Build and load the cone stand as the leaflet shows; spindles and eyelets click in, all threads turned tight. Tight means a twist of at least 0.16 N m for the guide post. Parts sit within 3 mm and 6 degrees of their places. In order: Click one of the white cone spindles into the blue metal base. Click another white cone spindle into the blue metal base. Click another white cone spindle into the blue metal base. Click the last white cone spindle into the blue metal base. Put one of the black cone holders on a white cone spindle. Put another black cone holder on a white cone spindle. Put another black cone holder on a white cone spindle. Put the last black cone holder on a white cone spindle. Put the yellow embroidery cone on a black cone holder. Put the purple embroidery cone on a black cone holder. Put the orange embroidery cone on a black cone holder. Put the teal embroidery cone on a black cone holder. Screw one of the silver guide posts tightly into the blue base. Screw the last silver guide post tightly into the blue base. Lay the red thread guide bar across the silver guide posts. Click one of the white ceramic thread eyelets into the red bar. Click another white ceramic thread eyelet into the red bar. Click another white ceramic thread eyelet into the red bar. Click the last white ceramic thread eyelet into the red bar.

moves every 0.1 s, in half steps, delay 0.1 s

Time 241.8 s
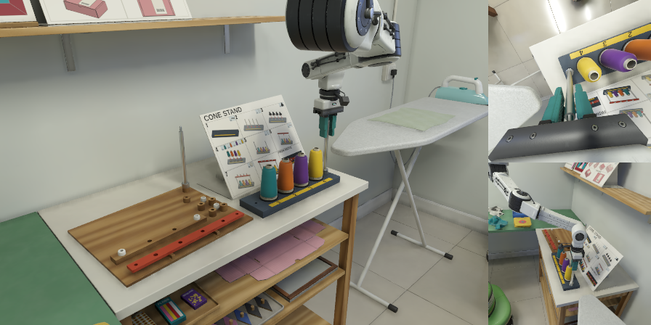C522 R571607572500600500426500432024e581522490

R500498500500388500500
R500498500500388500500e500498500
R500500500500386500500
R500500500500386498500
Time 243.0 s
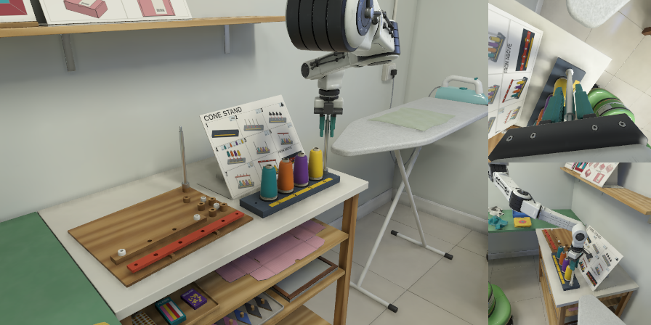C522 R571607572500600500600500495024e580522490

hold
R500500500
R500500500500500500476
hold
hold
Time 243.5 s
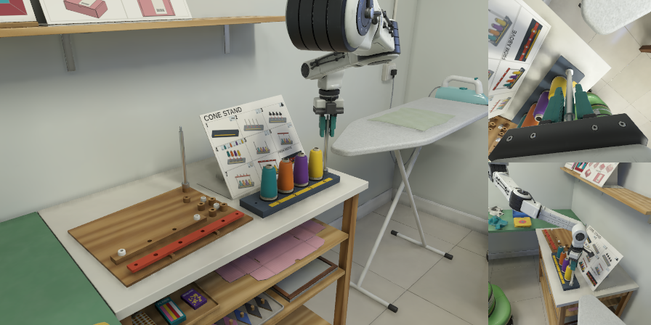C522 R571607572500600500600500501024e580522490

hold
hold
hold
hold
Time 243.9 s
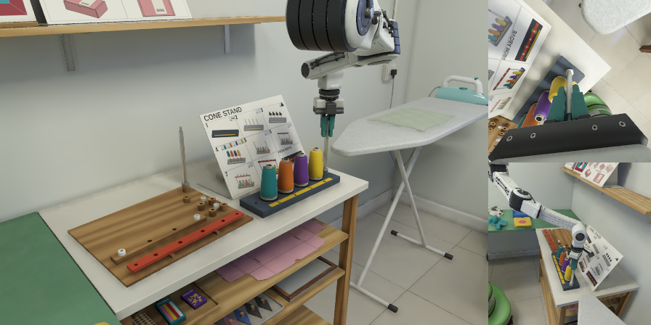C522 R571607572500600500600500501014e580522490

hold
R500500498500524500500
R500500498500568500500
R500500500500600500500e500498498
R500500500500610500500
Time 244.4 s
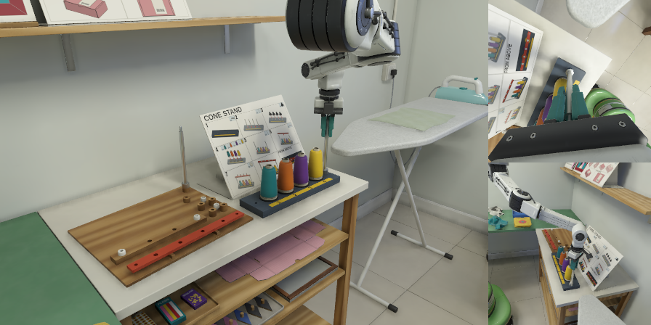C522 R571607572500600500592500462014e580522490

R500500500500612500500
R500500500500612500500e500498500
R500500500500612500500
R500500500500612500500
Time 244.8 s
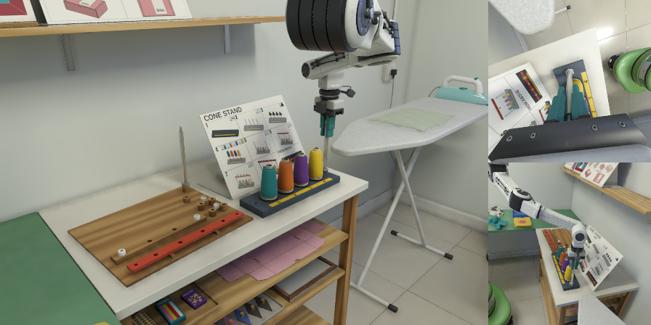C522 R572607572500600500538500407014e580522490

R500500500500612500500e500500500
R500500500500612500500
R500500500500612500500
R500500500500614500500e500500500
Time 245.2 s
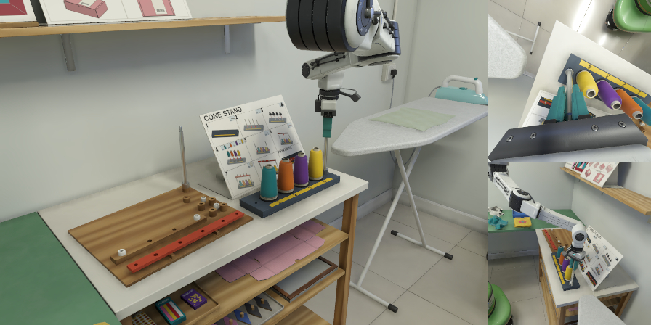C522 R572607572500600500460500408014e581522490

R500500500500614500500
R500500500500612500500
R500500500500612500500e500498502
R500500500500612500500
